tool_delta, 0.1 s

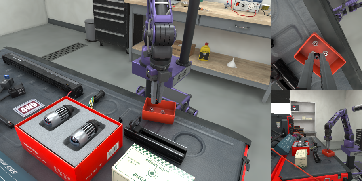R 91 439 604, 0 100 0, 92 0 38, 13. Camera 1376, 2 55 83, 100 -3 0

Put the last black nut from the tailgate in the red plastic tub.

R499500520500500500487
